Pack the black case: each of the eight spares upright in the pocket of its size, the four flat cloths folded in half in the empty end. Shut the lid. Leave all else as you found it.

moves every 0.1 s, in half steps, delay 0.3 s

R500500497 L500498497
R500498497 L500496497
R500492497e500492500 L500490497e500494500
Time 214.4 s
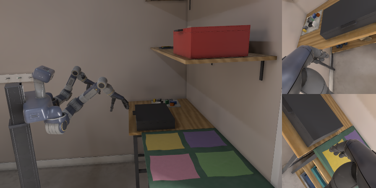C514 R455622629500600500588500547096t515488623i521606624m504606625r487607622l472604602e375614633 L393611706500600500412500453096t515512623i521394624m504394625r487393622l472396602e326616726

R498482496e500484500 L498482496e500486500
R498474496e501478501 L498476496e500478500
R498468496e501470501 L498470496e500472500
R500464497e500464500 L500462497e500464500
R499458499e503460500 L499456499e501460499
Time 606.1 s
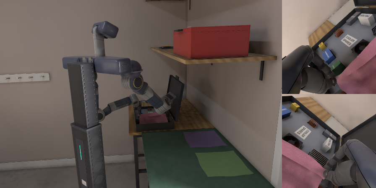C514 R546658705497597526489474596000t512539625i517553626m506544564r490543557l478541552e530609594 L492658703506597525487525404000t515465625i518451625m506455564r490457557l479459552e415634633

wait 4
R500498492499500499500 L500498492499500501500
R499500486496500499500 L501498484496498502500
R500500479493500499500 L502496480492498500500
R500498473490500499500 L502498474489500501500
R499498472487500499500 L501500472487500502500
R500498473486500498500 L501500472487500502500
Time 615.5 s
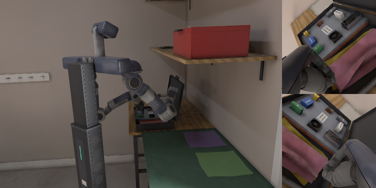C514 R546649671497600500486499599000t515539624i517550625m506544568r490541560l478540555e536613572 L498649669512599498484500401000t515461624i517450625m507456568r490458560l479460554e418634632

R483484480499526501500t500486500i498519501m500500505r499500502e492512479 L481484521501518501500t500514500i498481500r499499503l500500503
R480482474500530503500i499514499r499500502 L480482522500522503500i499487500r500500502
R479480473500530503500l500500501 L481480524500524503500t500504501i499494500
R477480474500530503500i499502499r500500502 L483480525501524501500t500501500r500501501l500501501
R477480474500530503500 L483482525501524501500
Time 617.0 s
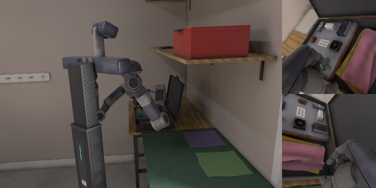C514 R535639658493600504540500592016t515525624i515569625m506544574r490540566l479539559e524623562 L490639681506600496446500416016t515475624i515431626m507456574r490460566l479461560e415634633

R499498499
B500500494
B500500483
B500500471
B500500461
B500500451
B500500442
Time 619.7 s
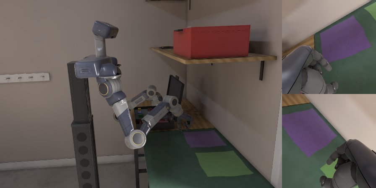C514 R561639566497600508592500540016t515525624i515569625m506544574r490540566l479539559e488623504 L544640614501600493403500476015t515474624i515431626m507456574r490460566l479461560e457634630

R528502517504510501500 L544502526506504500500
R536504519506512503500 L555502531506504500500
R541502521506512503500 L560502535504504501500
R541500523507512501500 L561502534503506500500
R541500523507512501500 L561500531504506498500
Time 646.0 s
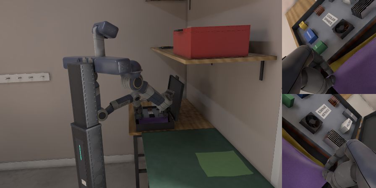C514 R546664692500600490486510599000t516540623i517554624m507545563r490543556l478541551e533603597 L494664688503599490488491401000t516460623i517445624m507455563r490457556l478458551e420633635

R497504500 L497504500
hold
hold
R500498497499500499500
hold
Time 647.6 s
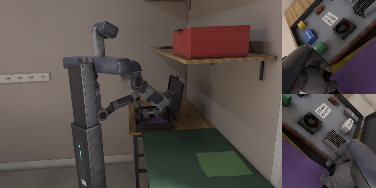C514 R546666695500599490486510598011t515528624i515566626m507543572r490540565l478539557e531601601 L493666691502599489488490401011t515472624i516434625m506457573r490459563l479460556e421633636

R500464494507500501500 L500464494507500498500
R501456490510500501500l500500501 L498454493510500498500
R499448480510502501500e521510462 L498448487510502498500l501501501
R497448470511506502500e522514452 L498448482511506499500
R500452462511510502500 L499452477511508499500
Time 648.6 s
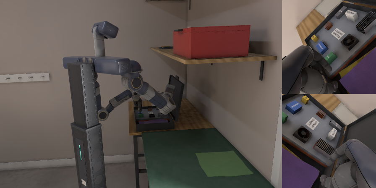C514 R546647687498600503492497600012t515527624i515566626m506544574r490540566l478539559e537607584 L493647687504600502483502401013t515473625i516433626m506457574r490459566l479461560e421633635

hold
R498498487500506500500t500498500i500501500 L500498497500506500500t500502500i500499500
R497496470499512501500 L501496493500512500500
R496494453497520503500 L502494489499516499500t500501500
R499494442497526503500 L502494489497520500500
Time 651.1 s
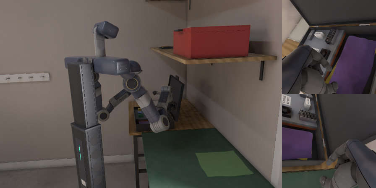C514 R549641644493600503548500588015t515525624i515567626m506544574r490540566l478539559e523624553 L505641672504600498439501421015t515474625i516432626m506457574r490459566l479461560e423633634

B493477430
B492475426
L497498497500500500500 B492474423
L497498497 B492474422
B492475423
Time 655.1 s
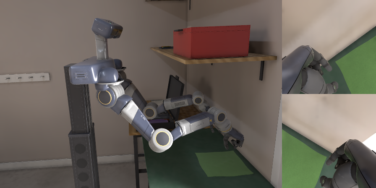C514 R612641507498598518599500510015t515525624i515567626m506544574r490540566l478539559e516607465 L610641559501600499400501497015t515474625i516432626m506456574r490459566l479461560e511612581

R497508500e501506501 L499508501e503504500
R496524502e501522501 L499522501e503520500
R497538503e501536501 L496538502e503534500
R499548501e502542504 L497548500e500540500
R499546501e502540504 L499546501e501538499
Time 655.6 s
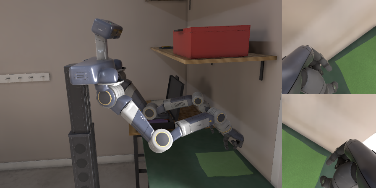C514 R611642507498598518599500510015t515525624i515567626m506544574r490540566l478539559e515607465 L610642559501600499400501497015t515474625i516432626m506456574r490459566l479461560e511612581

R497540500e501538501 L499542501e503538500
R497536500e503538500 L497538500e503538500
R497538500e503538503 L496538502e503538500
R499538501e503538503 L497536500e503536500
R499528501e506534500 L499528501e506534500
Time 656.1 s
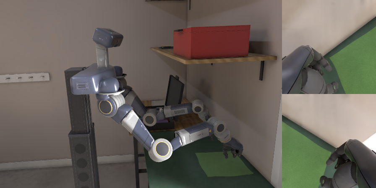C514 R611655507498598518599500510015t515525624i515567626m506544574r490540566l478539559e515618466 L610655559501600499400501497015t515474625i516432626m506456574r490459566l479461560e510623581

R497512500e506520500 L499512501e507520498
R497500500
hold
L496500502
hold
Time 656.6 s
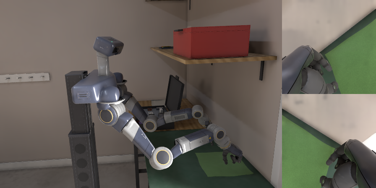C514 R612662507498598518599500510015t515525624i515567626m506544574r490540566l478539559e516628465 L610662559501600499400501497015t515474625i516432626m506456574r490459566l479461560e511633581

hold
R499506501 L499506501
R497514503 L497514503
R497524503 L497526503
R497532503 L497532503
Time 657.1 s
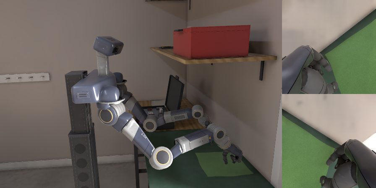C514 R612662507498598518599500510015t515525624i515567626m506544574r490540566l478539559e516628465 L610662559501600499400501497015t515474625i516432626m506456574r490459566l479461560e511633581

R499536501 L497536503
R497536503 L497536503
R497532503499500499500 L497534500
R496528502 L497528500
R497520500 L496520502
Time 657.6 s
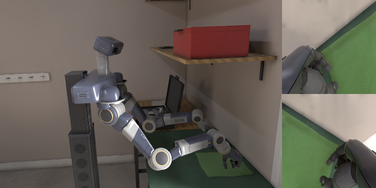C514 R612670507498598518599500510015t515525624i515567626m506544574r490540566l478539559e514630467 L610670560501600499400501497015t515474625i516432626m506456574r490459566l479461560e509635581

R499514501 L497514503
R499506501 L499508501
hold
Li499500500
hold
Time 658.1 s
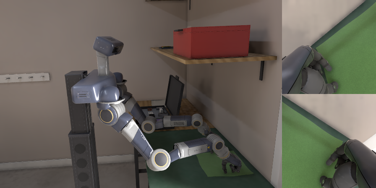C514 R612677508498599517599500510015t515525624i515567626m506544574r490540566l478539559e513632468 L610677560501600499400501497015t515474625i516432626m506456574r490459566l479461560e508636582

hold
R499500501 L499502501
R499502501 L499506501
L497508503
R499502501 L496510502
Li500499500
R499504501 L497512503
Ri499501499
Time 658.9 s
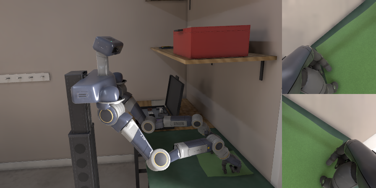C514 R612677508498599517599500510015t515525624i515567626m506544574r490540566l478539559e513632468 L610677560501600499400501497015t515474624i515433626m506457574r490459566l479461560e508636582

Rt500501500 Lt501500500
hold
hold
Ri500500501 L496510502
Li500499500
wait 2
Rt500503501i500496500 Lt501497500i500502500
Rt500504500i500494500 Lt500495500i500504500
Rt500505500
Rt500506500i501494500 Lt500495500i500505500
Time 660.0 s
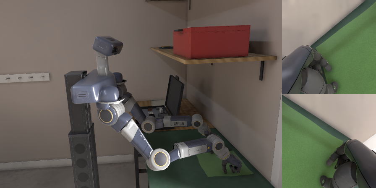C514 R612677508498599517599500510014t515526624i515567626m506544574r490540566l478539559e513632468 L610677560501600499400501497015t515474624i515432625m506456574r490459566l479461560e508636582

Rt500505500i501494500 Lt500495500i500505500
Rt500505500i501494500 Li500505500
Rt500505500i501494500 Lt500495500i500505500
R497502500t499505500i500494500 Lt501494500i501505500
Rt499506499i500494499 Li501505500
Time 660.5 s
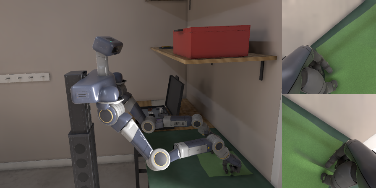C514 R612677508498599517599500510003t516532625i516559626m506544574r490540566l478539559e513632468 L610677560501600499400501497008t515470625i515438626m506457574r490459566l479461560e508636582

R499504501t500506499i501493498 L497510503t501493500i501506500
Rt500506500i501494499 L499508501t500493500i500506500
Rt500501500 Lt500493499i500506499
Rt500503499i501496499 Lt500492499i501507498
Rt500509497i501491497m500500499r500500499l501500499 Lt500491499
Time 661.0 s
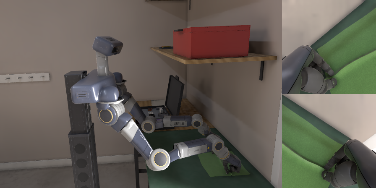C514 R611677508498599517599500510000t515538625i516553626m506544574r490540566l478539559e513632468 L610677560501600499400501497000t515465625i516446626m506457574r490459566l479461560e508635582

Rt501514495i502487495m500500497r500500497l501500497 L496510502t501493498i501504499
Rt501515495i503486495 Lt501488496i501509497m500500498r500500499l500500498
Ri503486495m500500497r500500497 L497510503t501484494i502514495m500500497r500500497
Rm500500497r500500497l501500498 Lt502483494m500500497l501500497
Rm500500497l501501498 Lm500500497r500500497
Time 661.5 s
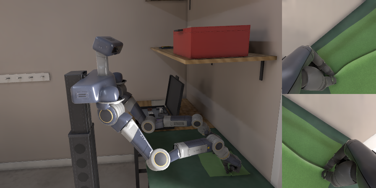C514 R611677508498599517599500510000t515538625i517552626m506544572r490540564l479539558e513632468 L610677560501600499400501497000t514462626i517448626m506457574r490459566l479461560e508635582

Rm500500497r500500497l500500498 Lm500500497r500500497l501499497
R499506501m500500497r500500497l500500498 Lm500500497
Rm500500497l500500498 Lm500500497r500500497l500500498
Rm500500497r500501497l500501498 Lm500500497r500500497l500500498
R496504502m500500497l500501498 Lm500500497l500500498
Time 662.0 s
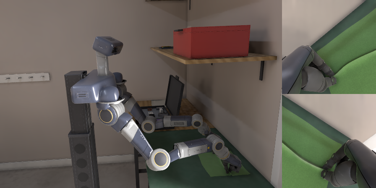C514 R612677508498599517599500510000t517538625i520551626m506544568r490540560l479540554e513632468 L610677560501600499400501497000t515463626i517449625m506456569r490460561l479460556e508635582

Rm500501498 Lm500500497r500499497l500499498
R499504501m500501498r500501499l500501499 Lm500500497l500499498
Lm500499498
Rr499501499 L496508502r499499499l500499499
Rr499501499 Lm500499499
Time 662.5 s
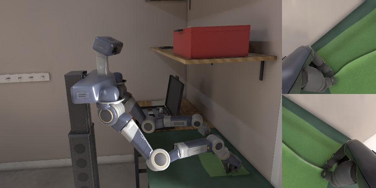C514 R612677508498599517599500510000t517538625i520551626m506544563r490541557l478541551e513632468 L610677560501600499400501497000t515463626i517449625m506456565r490459558l479460552e508635582

Rr500502499 Lr499498499
hold
L497510503
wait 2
R499502501 L496508502
R499500501
R499496501 L496502502
R497492500 L496498502
R497486500 L497492503
R496482502 L496486502
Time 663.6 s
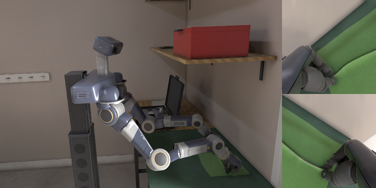C514 R612677508498599517599500510000t517538625i520551626m506545562r490543556l478541551e513632468 L610677560501600499400501497000t515463626i517449625m506455563r490457556l478458551e508636582

R497480500 L497482500
R497480500 L497482500
R499480501 L499478501
R499478501 L499476501
R499476501 L499476501
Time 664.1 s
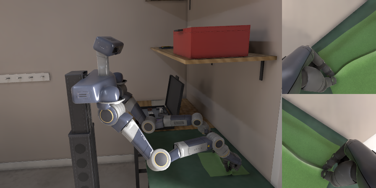C514 R612674508498599517599500510000t517538625i520551626m506545562r490543556l478541551e513631468 L610675560501600499400501497000t515463626i517449625m506455563r490457556l478458551e508636582

R497478500 L499478501
R497482500 L499482501
R497488500 L499488501
L497494503
R499496501
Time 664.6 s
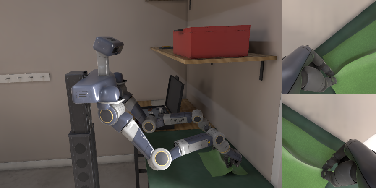C514 R612668508498599517599500510000t517538625i520551626m506545562r490543556l478541551e514630467 L610669560501600499400501497000t515463626i517449625m506455563r490457556l478458551e509635581

hold
L497498500
hold
R497492500 L497492500
R497478500e503478500 L499478501e506478500
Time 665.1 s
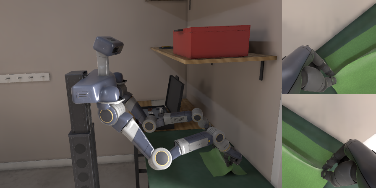C514 R612667508498599517599500510000t517538625i520551626m506545562r490543556l478541551e515630467 L610667560501600499400501497000t515463626i517449625m506455563r490457556l478458551e509634581

R497462500e503460500 L499462501e506460500
R499450501e504452501 L499448501e506450500
R496450502e504454501 L496450502e504454498
R497452503e504456501 L497454500e504454498
R497458500e503456503 L497460500e503456500
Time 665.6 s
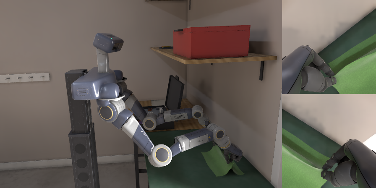C514 R612661508498599517599500510000t517538625i520551626m506545562r490543556l478541551e515626467 L610661560501600499400501497000t515463626i517449625m506455563r490457556l478458551e510630581

R497458500e503456503 L499458501e503454500
R497460500e503456503 L497458503e503454500
R499468501e502458504 L496468502e501456501
R499484501e502474504 L497484500e501472501
Re501492501
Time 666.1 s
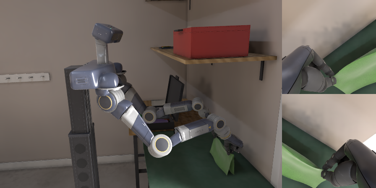C514 R612648508498599517599500510000t517538625i520551626m506545562r490543556l478541551e515614466 L610649560501600499400501497000t515463626i517449625m506455563r490457556l478458551e510619581

hold
hold
hold
hold
hold
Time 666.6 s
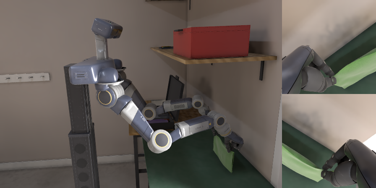C514 R612646508498599517599500510000t517538625i520551626m506545562r490543556l478541551e515609467 L610646560501600499400501497000t515463626i517449625m506455563r490457556l478458551e510613581

hold
hold
hold
hold
hold
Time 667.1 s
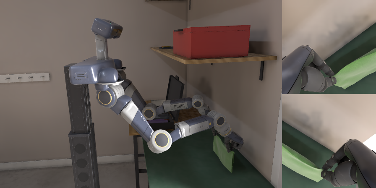C514 R612646508498599517599500510000t517538625i520551626m506545562r490543556l478541551e515609467 L610646560501600499400501497000t515463626i517449625m506455563r490457556l478458551e510613581

hold
hold
hold
hold
R487494499 L484492499
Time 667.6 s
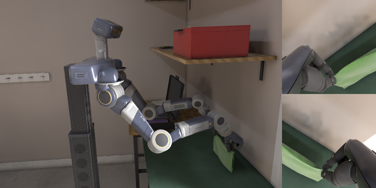C514 R612646508498599517599500510000t517538625i520551626m506545562r490543556l478541551e515609467 L610646560501600499400501497000t515463626i517449625m506455563r490457556l478458551e510613581

R476488497499498499500 L469484499500498500500
R464482495499494499500 L453478495499496499500
R457476494499490499500 L442476493499494499500
R453476495497490500500 L436476490500494500500
R453478495496490499500 L436478490500494500500
R454482494497490497500 L437482492499494499500
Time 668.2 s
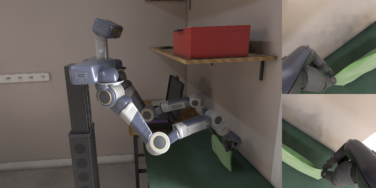C514 R608644507499599516599499512000t517538625i520551626m506545562r490543556l478541551e512611465 L605643559501600499400501495000t515463626i517449625m506455563r490457556l478458551e506617581

R453484492499490499500 L437486492499494499500
R452484494497492500500 L434486492499494501500
R452484494496492499500e475510486 L434484492499494501500
R453484495497490497500 L436484490500494500500
R453486495499490499500 L436486490500494500500
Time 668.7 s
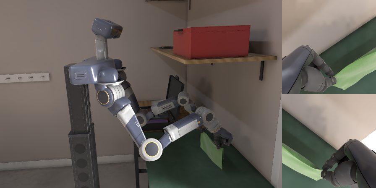C514 R595638505499599514598498521000t517538625i520551626m506545562r490543556l478541551e504616461 L588638557503600498401503490000t515463626i517449625m506455563r490457556l478458551e495624582

R452486494497490500500 L436488490500494500500
R452486497497490500500 L436488490499494499500
R452488497499490499500 L436488490499494499500
R450490495497490497500 L434488489500494500500
R450490495497490497500 L434488489500494500500
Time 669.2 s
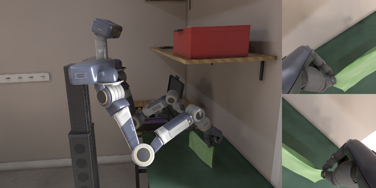C514 R583634503500599511595497530000t517538625i520551626m506545562r490543556l478541551e496620458 L570635554504600497401503484000t515463626i517449625m506455563r490457556l478458551e486629582

R450490495499490499500 L433490491499492499500
R450490495499490499500 L433492491499492499500
R452492497497490497500e467510500 L434494489500494500500
R456496498497492497500 L441496490500496500500
R462496498497492500500 L449496491499496501500
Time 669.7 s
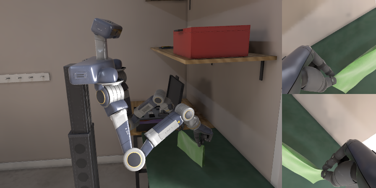C514 R570632501501600509592496539000t517538625i520551626m506545562r490543556l478541551e486624459 L553632551506600497403505477000t515463626i517449625m506455563r490457556l478458551e477632584

R470498497499494501500 L460498493499496501500
R480498498500496500500 L473498497
R489498501 L487498499500498500500
L494500500
hold
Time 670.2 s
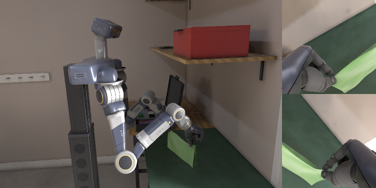C514 R559631500502600507589495545000t517538625i520551626m506545562r490543556l478541551e478627461 L538631548506600496404505473000t515463626i517449625m506455563r490457556l478458551e471633586

hold
hold
hold
hold
hold
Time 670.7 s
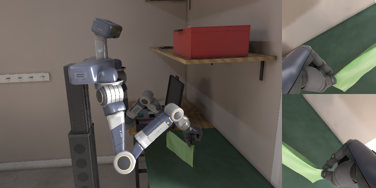C514 R558631500502600508589495546000t517538625i520551626m506545562r490543556l478541551e477628461 L536631548506600496404505472000t515463626i517449625m506455563r490457556l478458551e470633586

hold
hold
hold
hold
hold
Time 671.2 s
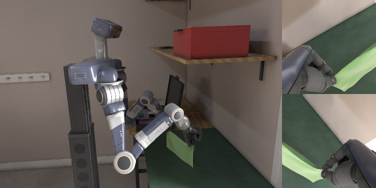C514 R558631500502600508589495546000t517538625i520551626m506545562r490543556l478541551e477628461 L536631548506600496404505472000t515463626i517449625m506455563r490457556l478458551e470633586

hold
B500501504
B501504512
B502509524
B502513535
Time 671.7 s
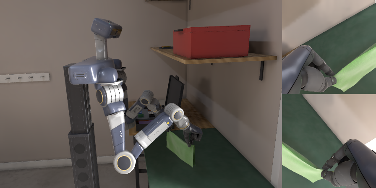C514 R558631500502600508589495546000t517538625i520551626m506545562r490543556l478541551e477628461 L536631548506600496404505472000t515463626i517449625m506455563r490457556l478458551e470633586

B502516545
B503519554
R496498502499500499500 B503522562
B503524568
B504526573
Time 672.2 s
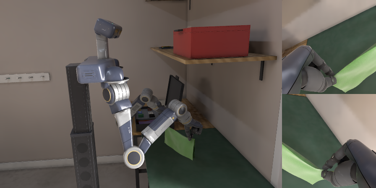C514 R563631521501600508582495557000t516538625i520551626m506545562r490543556l478541551e486628471 L536631566506600497408505460000t515463626i517449625m506455563r490457556l478458551e466633595

B504527576
B503527578
B503527578
B504527576
B504526573
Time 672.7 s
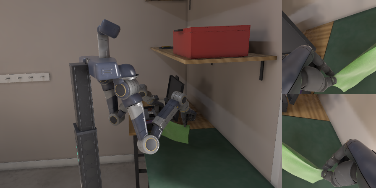C514 R564631569499600507564495577000t516538625i520551626m506545562r490543556l478541551e503628499 L526631605507600499422505437000t515463626i517449625m506455563r490457556l478458551e452633613

B503524568
B503522561
B503519553
B502516545
B501512535
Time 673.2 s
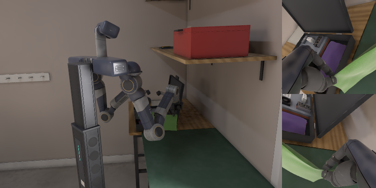C514 R552631616497600507540495591000t516538625i520551626m506545562r490543556l478541551e513628532 L506631640507600501443505418000t516463626i517449625m506455563r490457556l478458551e432633628

B501508524
B501504512
hold
hold
hold
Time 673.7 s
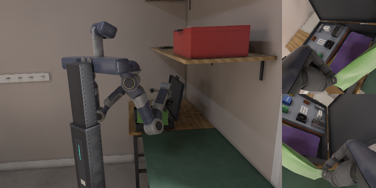C514 R541630638497600506527495596000t516538625i520551626m506545562r490543556l478541551e514628552 L492631655507600502454505411000t516463626i517450625m506455563r490457556l478458551e419633633

hold
hold
hold
hold
hold
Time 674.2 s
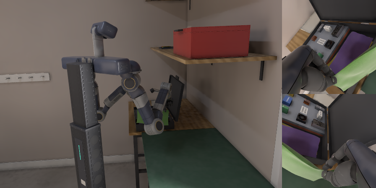C514 R541631637496600507527495596000t516538625i520551626m506545562r490543556l478541551e514628552 L492631655507600502455505411000t516463626i517450625m506455563r490457556l478458551e418633633

hold
hold
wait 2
R502500504500494500500 L500500494500496500500
R508502510501488499500 L502502491501490499500
R515506516501484499500 L505506486503486500500
